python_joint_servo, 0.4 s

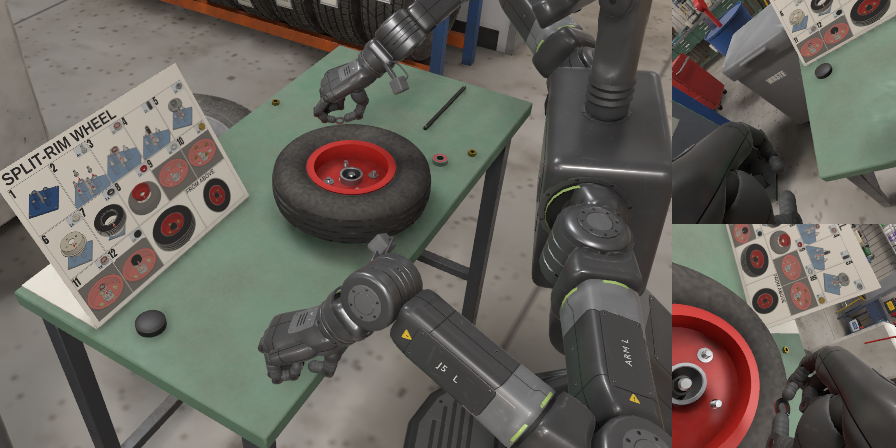R joints 125 54 -116 123 -113 62 -130, 473 -201 146, 10 -20 -98, 92 38 1, 7, tips 18 31 106, 18 61 108, 6 45 65, -10 42 58, -21 42 52. L joints 101 99 -79 125 83 -72 28, 372 421 170, 0 0 -100, -100 0 0, 9, tips 18 -30 106, 18 -65 108, 6 -43 74, -10 -40 66, -22 -39 59. Torso joints 248. Base. Camera 184 972 940, 18 -73 -66, -97 -24 0
right.servo_j([2.188, 0.943, -2.021, 2.154, -1.966, 1.086, -2.272])
right.gripper.move(0.007)
right.move_thumb(0.018, 0.031, 0.106)
right.move_index(0.018, 0.061, 0.108)
right.move_middle(0.006, 0.045, 0.065)
right.move_ring(-0.010, 0.042, 0.058)
right.move_little(-0.021, 0.042, 0.052)
left.servo_j([1.767, 1.734, -1.381, 2.186, 1.442, -1.255, 0.480])
left.gripper.move(0.009)
left.move_thumb(0.018, -0.030, 0.106)
left.move_index(0.018, -0.065, 0.108)
left.move_middle(0.006, -0.043, 0.074)
left.move_ring(-0.010, -0.040, 0.066)
left.move_little(-0.022, -0.039, 0.059)
torso.move(0.248)
base.move(0.000, 0.000, 0.000)

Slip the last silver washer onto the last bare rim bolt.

right.servo_j([2.054, 0.871, -2.042, 2.233, -2.162, 1.074, -2.117])
right.gripper.move(0.003)
right.move_thumb(0.018, 0.034, 0.105)
right.move_index(0.019, 0.057, 0.106)
right.move_little(-0.021, 0.041, 0.051)
left.gripper.move(0.010)
left.move_index(0.018, -0.064, 0.108)
